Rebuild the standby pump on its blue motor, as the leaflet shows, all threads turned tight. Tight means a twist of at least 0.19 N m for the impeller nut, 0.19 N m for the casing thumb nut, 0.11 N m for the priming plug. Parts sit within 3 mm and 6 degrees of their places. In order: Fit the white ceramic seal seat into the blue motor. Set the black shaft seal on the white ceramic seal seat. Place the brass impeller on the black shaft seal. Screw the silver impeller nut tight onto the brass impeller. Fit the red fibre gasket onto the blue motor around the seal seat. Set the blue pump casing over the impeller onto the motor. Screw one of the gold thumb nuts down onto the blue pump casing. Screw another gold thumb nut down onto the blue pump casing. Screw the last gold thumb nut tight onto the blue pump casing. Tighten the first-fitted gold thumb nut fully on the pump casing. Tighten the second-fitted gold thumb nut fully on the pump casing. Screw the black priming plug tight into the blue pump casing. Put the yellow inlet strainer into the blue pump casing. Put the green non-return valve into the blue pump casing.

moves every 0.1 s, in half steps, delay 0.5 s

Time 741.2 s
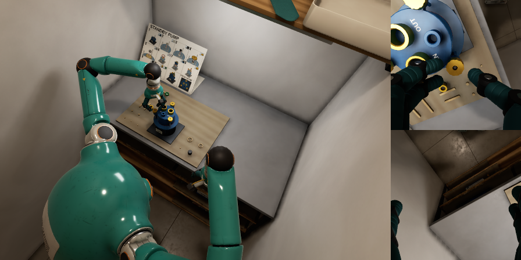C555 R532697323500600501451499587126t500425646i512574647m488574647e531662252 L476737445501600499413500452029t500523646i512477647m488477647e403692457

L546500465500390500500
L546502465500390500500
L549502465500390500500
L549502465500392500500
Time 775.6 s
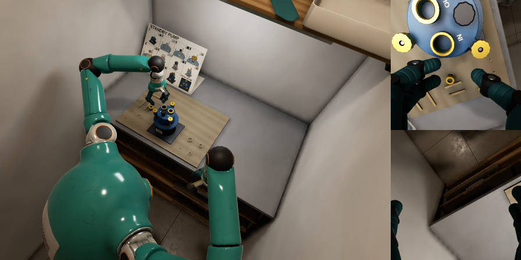C555 R532697323500600501451499587126t500425646i512574647m488574647e531662252 L476739460501600499418500443036t500527645i512474647m488474647e400692456

L486538524500498500500
L497512507500498500500
hold
hold
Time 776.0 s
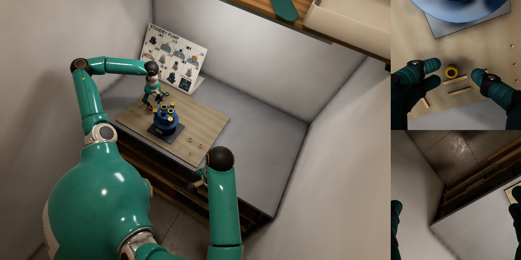C555 R532697323500600501451499587126t500425646i512574647m488574647e531662252 L469761474500600499421500439036t500527645i512474647m488474647e397691454

hold
hold
hold
hold
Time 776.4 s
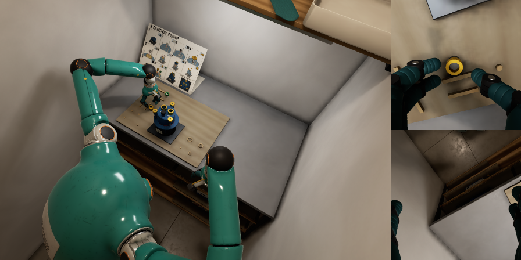C555 R532697323500600501451499587126t500425646i512574647m488574647e531662252 L466768478500600499422500437036t500527645i512474647m488474647e397692455

hold
L496522505
L494542508
L495546506
L499534502
L500520500
hold
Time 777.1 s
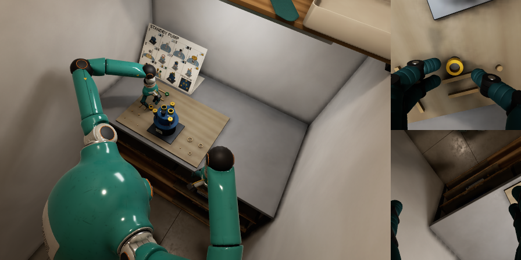C555 R532697323500600501451499587126t500425646i512574647m488574647e531662252 L466768478501600500422500437036t500527645i512474647m488474647e397692455

hold
Lt500496500i500505500m500505500
hold
Lt500496500i500506500m500506500
